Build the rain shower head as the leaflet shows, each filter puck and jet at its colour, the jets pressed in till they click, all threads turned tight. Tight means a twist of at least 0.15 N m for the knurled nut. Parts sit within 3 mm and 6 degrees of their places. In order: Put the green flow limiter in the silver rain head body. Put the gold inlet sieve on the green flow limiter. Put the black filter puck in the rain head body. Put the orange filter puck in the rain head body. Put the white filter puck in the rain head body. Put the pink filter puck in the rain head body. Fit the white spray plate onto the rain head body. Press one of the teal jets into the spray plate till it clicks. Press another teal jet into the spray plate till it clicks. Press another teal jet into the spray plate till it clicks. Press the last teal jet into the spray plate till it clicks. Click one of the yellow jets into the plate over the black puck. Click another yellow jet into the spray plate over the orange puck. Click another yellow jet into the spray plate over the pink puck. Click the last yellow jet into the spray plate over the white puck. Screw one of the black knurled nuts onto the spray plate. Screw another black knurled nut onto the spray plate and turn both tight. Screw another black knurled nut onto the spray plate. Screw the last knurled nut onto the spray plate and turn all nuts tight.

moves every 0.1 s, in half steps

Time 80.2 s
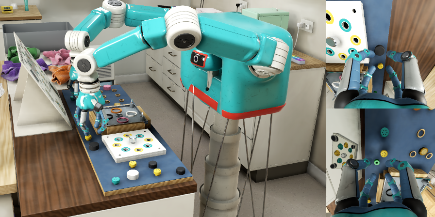C522 R432637613504600507595499470042t500468623i524500624m500524624r476500624e454573677 L449638546500600500462500408041t500528623i527500623m500473623r473500623e516556537

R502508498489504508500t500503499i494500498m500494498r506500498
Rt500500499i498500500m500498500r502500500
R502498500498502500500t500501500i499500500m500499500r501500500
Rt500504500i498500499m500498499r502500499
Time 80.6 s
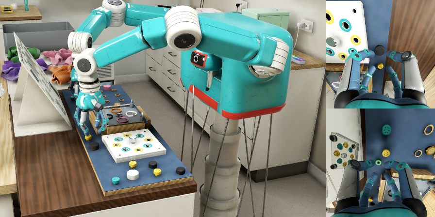C522 R432639612500600500594500467032t500474622i520500623m500520623r480500623e453572680 L449638546500600500462500408041t500528623i527500623m500473623r473500623e516556537

hold
R502496502500496500500t500496500i509500500m500509500r491500500
R505496503500484500500t500494501i510500501m500510501r490500501
R509498505500474500500
